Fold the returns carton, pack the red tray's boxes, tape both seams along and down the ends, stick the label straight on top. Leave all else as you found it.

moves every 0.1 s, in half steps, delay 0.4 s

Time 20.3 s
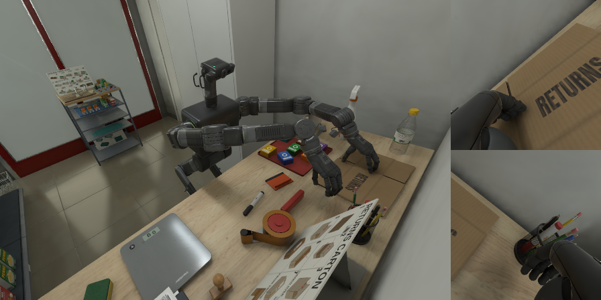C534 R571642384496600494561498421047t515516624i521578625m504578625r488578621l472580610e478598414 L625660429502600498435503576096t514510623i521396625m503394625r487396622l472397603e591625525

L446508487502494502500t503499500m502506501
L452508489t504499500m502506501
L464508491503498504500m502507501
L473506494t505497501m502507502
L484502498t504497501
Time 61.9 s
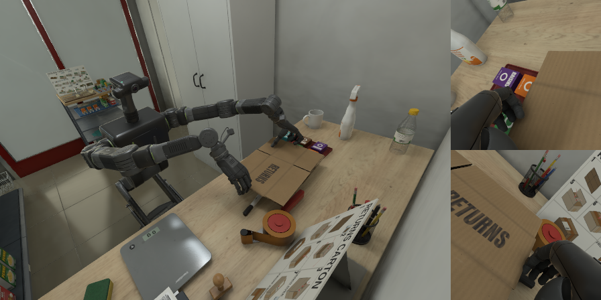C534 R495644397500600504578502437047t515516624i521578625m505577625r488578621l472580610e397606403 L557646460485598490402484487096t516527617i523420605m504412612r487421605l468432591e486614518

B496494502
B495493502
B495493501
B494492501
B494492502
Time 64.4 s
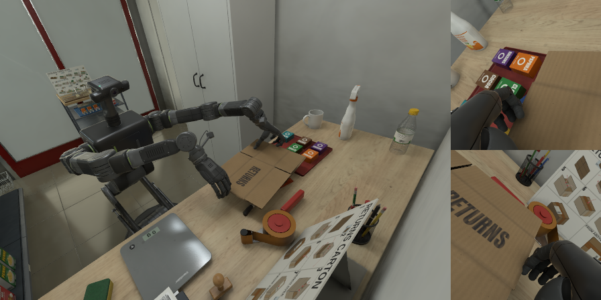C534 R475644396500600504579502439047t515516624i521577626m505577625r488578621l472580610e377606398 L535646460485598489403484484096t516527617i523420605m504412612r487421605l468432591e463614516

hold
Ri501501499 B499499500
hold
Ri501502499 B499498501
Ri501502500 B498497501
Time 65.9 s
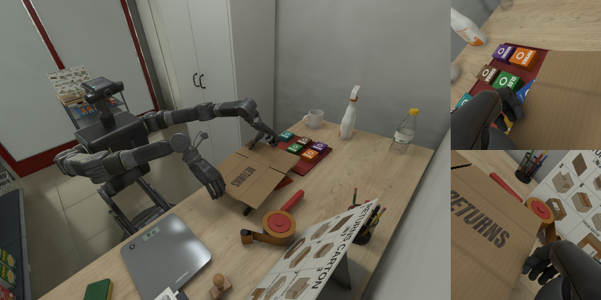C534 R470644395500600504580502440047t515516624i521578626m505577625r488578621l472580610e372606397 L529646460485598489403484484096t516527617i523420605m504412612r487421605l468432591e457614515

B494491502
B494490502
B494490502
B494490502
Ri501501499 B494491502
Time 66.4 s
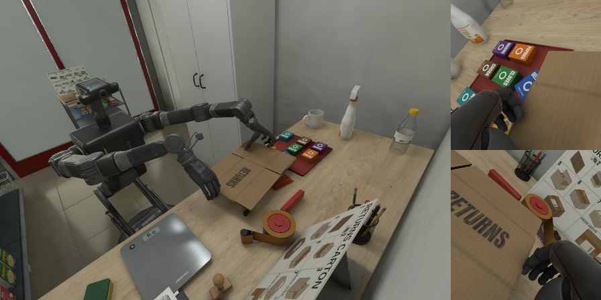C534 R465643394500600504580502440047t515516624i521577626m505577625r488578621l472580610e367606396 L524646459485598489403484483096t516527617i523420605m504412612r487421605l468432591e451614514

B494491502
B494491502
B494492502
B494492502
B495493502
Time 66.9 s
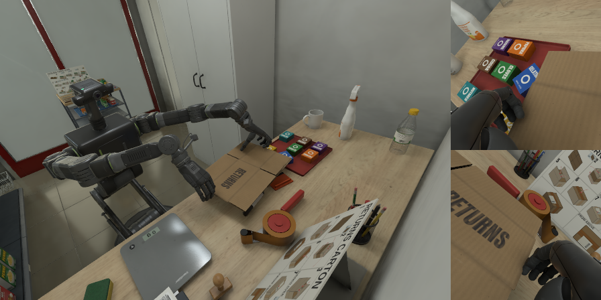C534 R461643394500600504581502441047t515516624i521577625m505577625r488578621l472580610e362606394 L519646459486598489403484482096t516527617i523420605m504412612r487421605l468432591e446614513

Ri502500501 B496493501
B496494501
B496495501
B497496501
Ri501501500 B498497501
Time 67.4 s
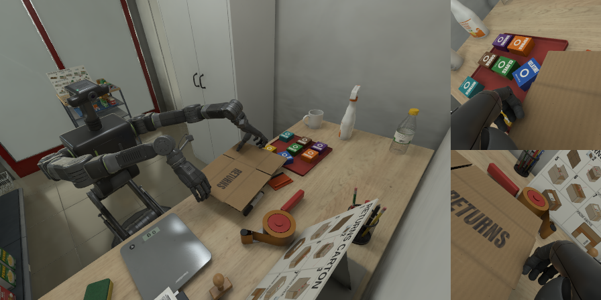C534 R456643393500600504581502442047t515516624i521578625m505577625r488578621l472580610e358606393 L514646459486598489403484482096t516527617i523420605m504412612r487421605l468432591e441614513

B498497501
hold
hold
B500499500
hold
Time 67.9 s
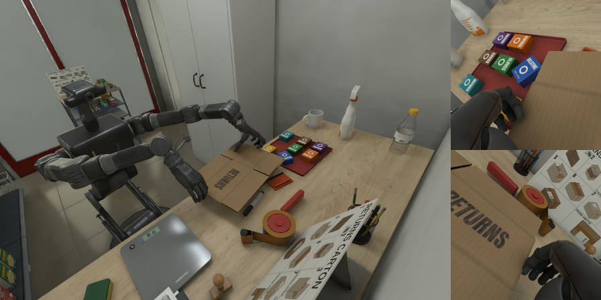C534 R454643393500600504581502442047t515516624i521577626m505577625r488578621l472580610e356606393 L512646459486598489403484481096t516527617i523420605m504412612r487421605l468432591e439614513

B498498500
B497496501
B497495501
B496494502
B495493501
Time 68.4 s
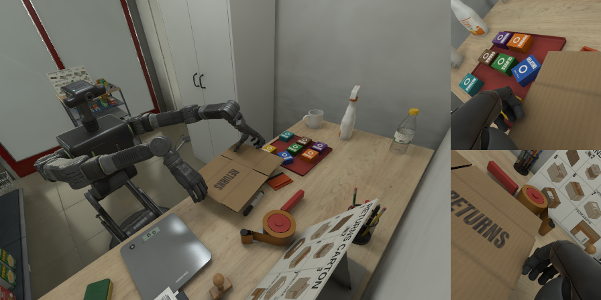C534 R454644393499600504581503442047t515516624i521578626m505577625r488578621l472580610e355606392 L512646458486598489403484481096t516527617i523420605m504411612r487421605l468432591e438614512

B495492502
B495492502
B494491502
B494491502
B494491502
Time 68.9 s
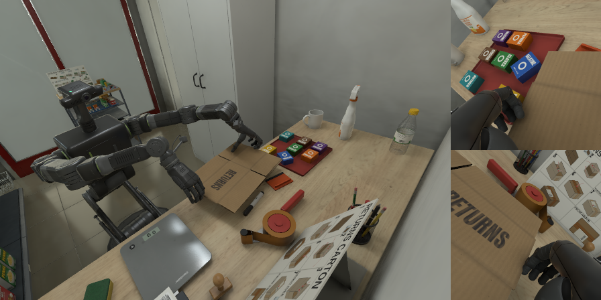C534 R450643392500600504582502442047t515516624i521578626m505577625r488578621l472580610e352606391 L507646458486598489403484481096t516527617i523420605m504411612r487421605l468432591e434614512

Ri502501500 B494491502
B494491502
B494491502
B494492501
B495492501
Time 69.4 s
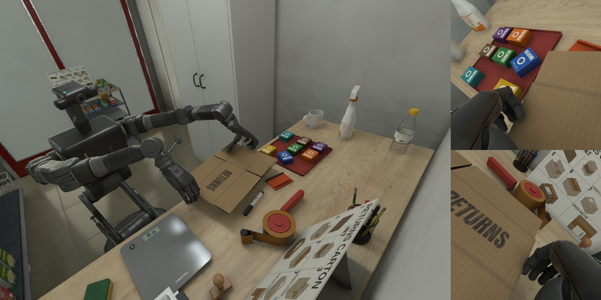C534 R446643392500600504582502443047t515516624i521578625m505577625r488578621l472580610e348606390 L503646458486598489403484480096t516527617i523420605m504412612r487421605l468432591e429614511

B495493501
B496494502
B497495501
Ri501501499 B498496501
hold
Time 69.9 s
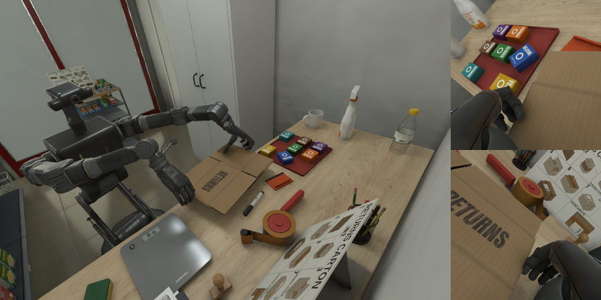C534 R442643391500600503582502443047t515516624i521578625m505577625r488578621l472580610e343606389 L498646458486598489403484480096t516527617i523420605m504411612r487421605l468432591e424614510

Ri501501500 B499499501
hold
Ri501501501
hold
hold
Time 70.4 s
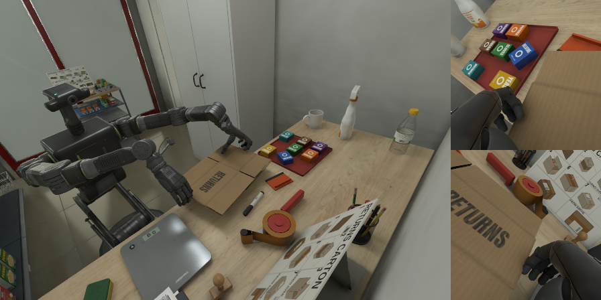C534 R440643390500600504582502444047t515516624i521578625m505577625r488578621l472580610e342606388 L497646458486598489404484479096t516527617i523420605m504412612r487421605l468432591e422614510

R499500504 L494498497
R499506506i501500500 L494504499
R497514508 L494512501
R497520510 L494518501
R497526510 L494526501
R497532510 L494532501
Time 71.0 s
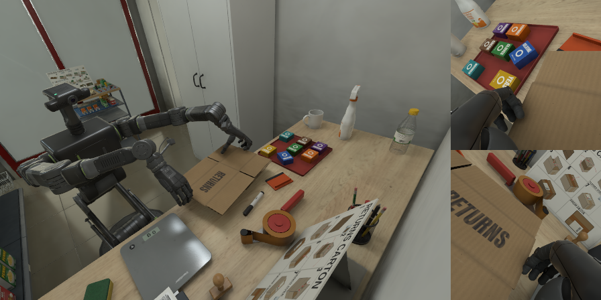C534 R440644391500600504583502444047t515516624i521578625m505577625r488578621l472580610e342606388 L496647458486598489404484479096t516527617i523420605m504412612r487421605l468432591e422615510

R497538510 L494536501
R499540508i501500500 L496536501
R499538506 L496536499
R499534506 L495534497
R497530505 L493528495
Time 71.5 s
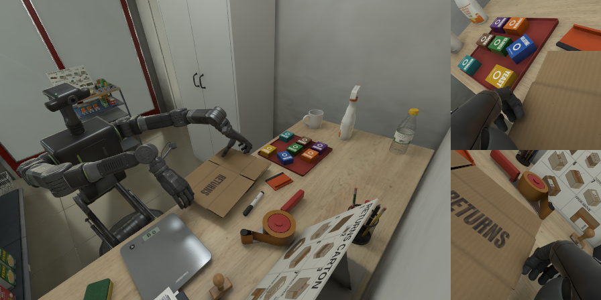C534 R440651392500600503583502444047t515516624i521578625m505577625r488578621l472580610e342609387 L496654459486598489404484479096t516527617i523420605m504412612r487421605l468432591e422619514

R497524505 L493522495
R497518505 L493516495
R499512504 L495512497
R499508504 L495506497
L495502497
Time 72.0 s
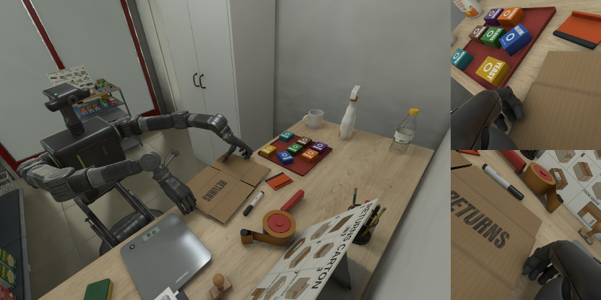C534 R440660393499600503583502444047t515516624i521578625m505577625r488578621l472580610e342613385 L497662460486598489404484479096t516527617i523420605m504412612r487421605l468432591e423623515

R496500503i502500500 L498498500
R494498499 L503498506
R492498497 L505498509
R491494493i501501500 L506496511
R493484495 L503486510
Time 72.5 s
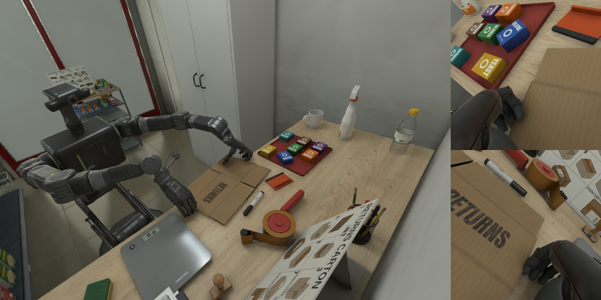C534 R440662393500600504583502444047t515516624i521578625m505577625r488578621l472580610e342614385 L497664460486598489403484479096t516527617i523420605m504412612r487421605l468432591e423624516

R495470497i499500500 L501472506
R496452501 L498450500
R496440501 L496438501
R496452499i499500500 L496448501
R496476499
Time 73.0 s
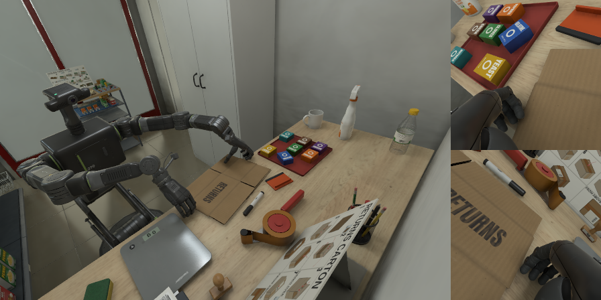C534 R440660392500600504583502444047t515516624i522578625m505577625r488578621l472580610e341613384 L498663462486598488403484480094t516527617i523420605m505416611r487421605l468432591e423624516

hold
hold
hold
R496492501 L496492499
R494480501e499488508 L494478501e497490490
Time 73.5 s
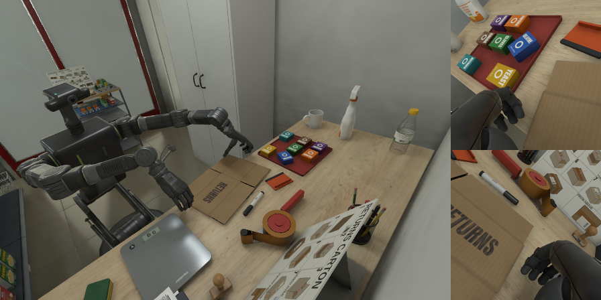C534 R439652392500600504583502444047t515516624i521578625m505577625r488578621l472580610e341609385 L498654462486598488403484480094t516527617i523420605m505416611r487421605l468432591e423620514

R494464501500500498500e498472516 L494462501500500498500e492482485
R494448501e495456525 L494448501e485470478
R494440501e498448531 L494440501e482460470
R496440501e500450532 L496438501e481452464
R498446498e500454530 L498444498e481452466
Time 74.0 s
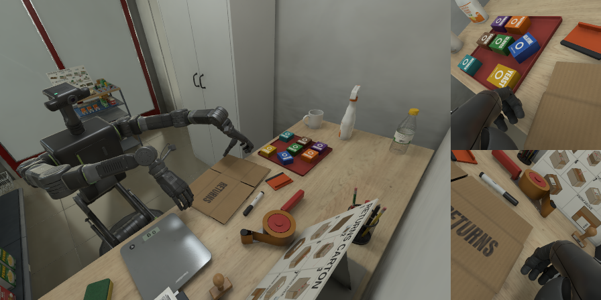C534 R439649392500600504583502444047t515516624i521578625m505577625r488578621l472580610e341607386 L498651462486598488403484480094t516527617i523420605m505416611r487421605l468432591e422618514

R498454498e500460526 L498454498e482454472
R496456499e500460526 L496456501e485454476
R496454501e502460526 L496452501e483450476
R496454501e502460526 L496452499e482448474
R496462501e501466524 L496462501e485452476
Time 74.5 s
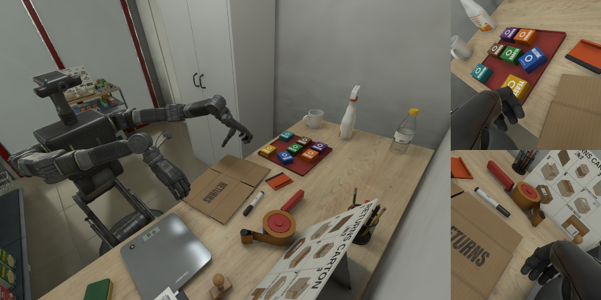C534 R439636392500600504583502444047t515516624i521578625m505577625r488578621l472580610e340595392 L498638462486598488403484480094t516527617i523420605m505416611r487421605l468432591e418607507

R498462498e503466524 L496462499e484450474
R498462498e503466524 L498460500e482446474
R496458499e503464524 L496456499e482442470
R496456501e503462524 L496454501e479434467
R496456501e503460524 L494456499e477430463
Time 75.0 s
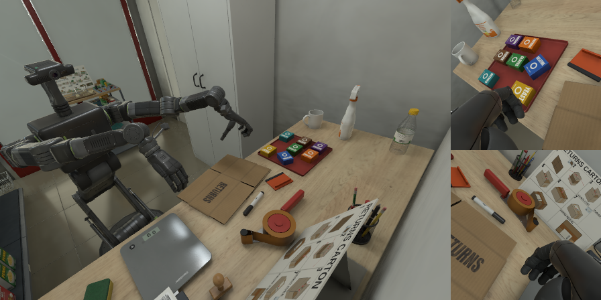C534 R439626392500600504583502444047t515516624i521578625m505577625r488578621l472580610e339585397 L498629462486598488403484480094t516527617i523420605m505416611r487421605l468432591e415596503

R496458501e505464523 L492456501e482432470
R496464499e505468522 L490460501e488446484
R496472501e506470517 L492464503e493460495
R496486499500500500500e504482514 L492478501e498476498
Le500490500
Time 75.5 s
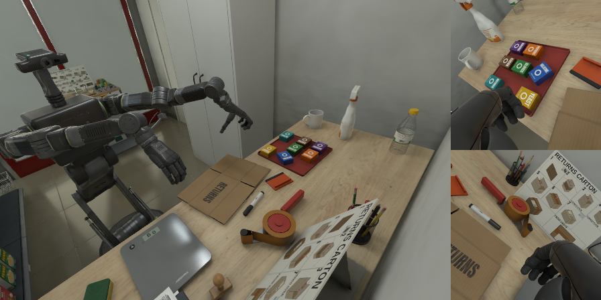C534 R440616392500600504583502444047t515516624i521578625m505577625r488578621l472580610e339576401 L499619462486598488403484480094t516527617i523420605m505416611r487421605l468432591e410581496

hold
hold
hold
hold
L483496510497512505500
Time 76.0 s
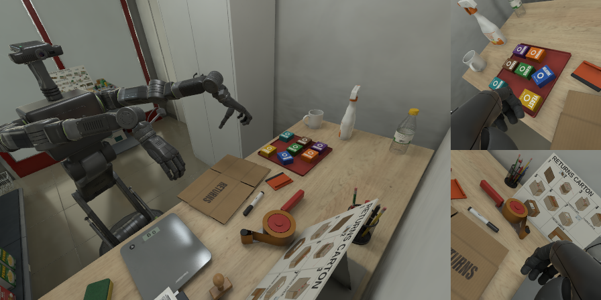C534 R440613392500600504583502444047t515516624i521578625m505577625r488578621l472580610e339571402 L498615462486598488403484480094t516527617i523420605m505416611r487421605l468432591e409575495

L472500518495524511500
L464504529496534515500
L464504529494538515500
L462502530494540515500
L461504528492540515500
L459504526492540515500
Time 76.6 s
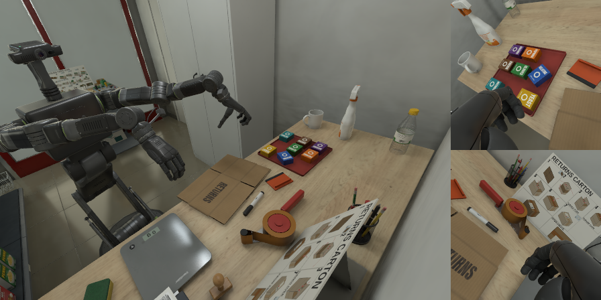C534 R440613392500600504583502444047t515516624i521578625m505577625r488578621l472580610e339571402 L496615464481598488403480489094t516527617i523420605m505416611r487421605l468432591e412582505

L461506528492540515500
L462506530492540513500
L462506532491540511500
L460508532491540509500
L460508534489540510500
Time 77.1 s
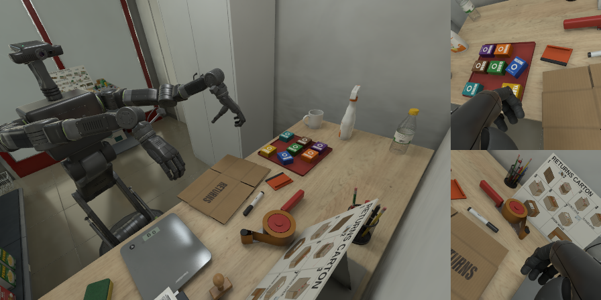C534 R440613392500600504583502444047t515516624i521578625m505577625r488578621l472580610e339571402 L487617470467594492407469522094t516527617i523420605m505416611r487421605l468432591e414588515

L460510534489540508500
L458510534491540507500
L457512536490540503500
L457512536490540503500
L455514541490542499500
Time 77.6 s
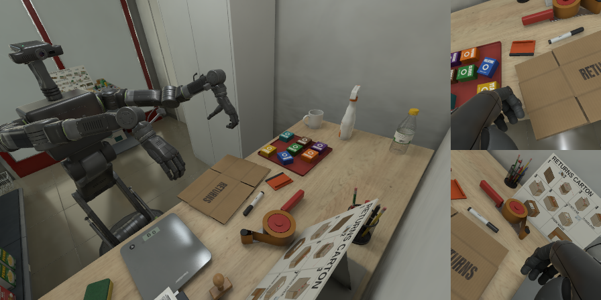C534 R440613392500600504583502444047t515516624i521578625m505577625r488578621l472580610e339571402 L478619479457590498425465556094t516527617i523420605m505416611r487421605l468432591e414593524

L455516541492542497500
L453518541493542495500e487526552
L453518539495540493500
L451518541497540490500
L451520539498540488500
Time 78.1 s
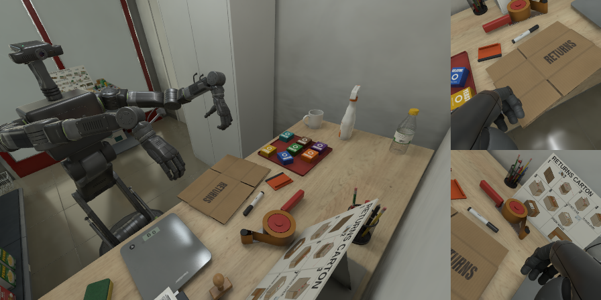C534 R440613392500600504583502444047t515516624i521578625m505577625r488578621l472580610e339571402 L468623489457590507449469580094t516527617i523420605m505416611r487421605l468432591e413601534

L451522539500540486500
L451522539502538486500
L451522541504538483500
L451522539504538483500
L449522537506538483500
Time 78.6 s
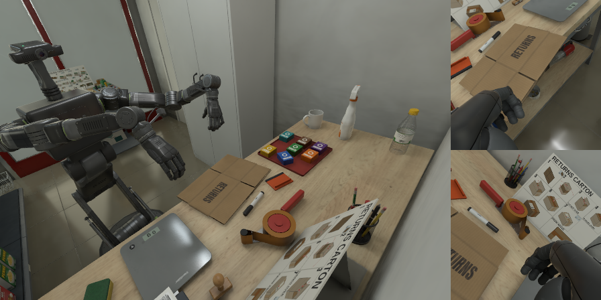C534 R440613392500600504583502444047t515516624i521578625m505577625r488578621l472580610e339571402 L459628498468593516473475593094t516527617i523420605m505416611r487421605l468432591e408607548

L451522537508536483500
L451522537511536480500
L450522535511534480500
L463516525508526487500
L480508513
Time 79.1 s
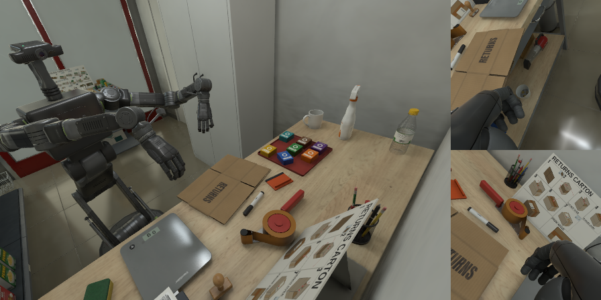C534 R440613392500600504583502444047t515516624i521578625m505577625r488578621l472580610e339571402 L449634507488596527499473596094t516527617i523420605m505416611r487421605l468432591e401609563

hold
L498498498500500500500
hold
hold
hold
